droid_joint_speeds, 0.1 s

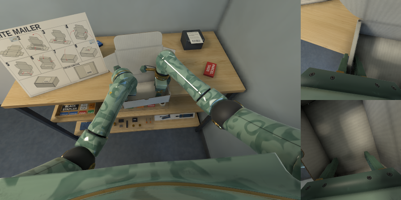R joints 44 6 -41 68 71 -111 -16, 510 -71 836, 1 14 -99, 100 -6 0, 80. L joints 24 -5 -29 89 25 -119 70, 487 105 850, 33 22 -92, 10 -98 -19, 19. Torso joints 386. Base. Camera 115 -6 1407, 51 -4 -86, -8 -100 0

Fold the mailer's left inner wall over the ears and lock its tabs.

[-0.01, 0.01, 0.00, 0.03, 0.00, -0.01, 0.01, 0.27, -0.02, -0.03, 0.05, 0.11, 0.03, -0.06, -0.02, 0.64, 0.001, 0.000, 0.000, 0.00]
